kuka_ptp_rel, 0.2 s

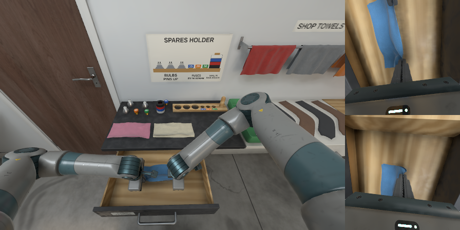R joints 82 10 -127 120 -130 69 34, 428 -23 715, 22 -1 -98, -98 -2 -22, 2. L joints 54 40 -96 129 38 -87 4, 424 158 715, 22 0 -98, -98 -2 -22, 2. Torso joints 703. Base. Head 0 42. Camera 139 1 1435, 74 0 -67, 0 -100 0

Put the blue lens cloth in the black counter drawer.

R: PTP_REL {A1 -1.30, A2 -0.63, A3 -0.80, A4 0.80, A5 -2.49, A6 1.58, A7 2.25}
R: GRIP(3.0)
L: PTP_REL {A1 -1.35, A2 0.03, A3 -0.90, A4 0.73, A5 -2.71, A6 -0.22, A7 1.13}
L: GRIP(3.1)
